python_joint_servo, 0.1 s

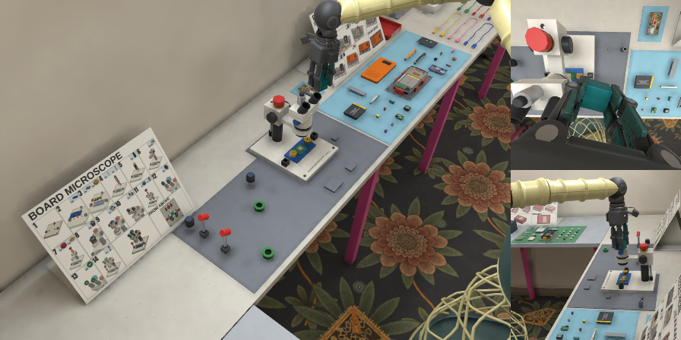R joints 139 61 38 96 -70 -81 67, 725 -518 250, 1 0 -100, -69 -72 0, 37. Torso joints 577. Camera 677 793 1204, 13 -67 -73, -98 -20 0
arm.servo_j([2.418, 1.071, 0.660, 1.671, -1.222, -1.410, 1.161])
arm.gripper.move(0.037)
torso.move(0.577)

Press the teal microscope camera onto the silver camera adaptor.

arm.servo_j([2.426, 1.007, 0.706, 1.633, -1.165, -1.456, 1.095])
arm.gripper.move(0.028)
